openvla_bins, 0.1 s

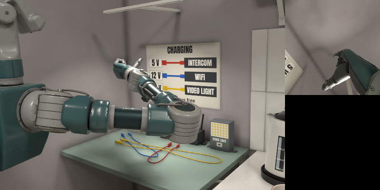R -64 -139 1244, 19 -61 77, -91 18 37, 72, tips 15 -12 123, 15 106 124, 6 44 74, -10 40 66, -21 39 60. Base. Camera 455, -5 -98 -17

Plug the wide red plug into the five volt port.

141 145 130 111 136 151 190 128 128 128 128 128 128 128 128 128 128 128 128 128 128 128 128 128 128
